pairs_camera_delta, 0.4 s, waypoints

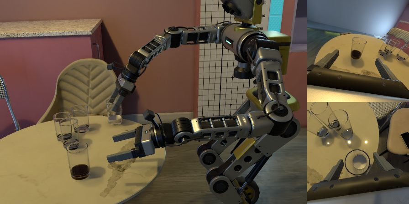R -166 9 1304, -50 84 19, -24 -35 91, 89. L -116 137 939, -96 26 12, 2 -36 93, 110. Camera 1287, -3 -93 -36

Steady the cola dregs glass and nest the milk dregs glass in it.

R: position x=-1 y=+0 z=+0 rotation rx=+0.0 ry=+0.1 rz=+0.0 grip=-32 | L: position x=+0 y=+0 z=+0 grip=-17
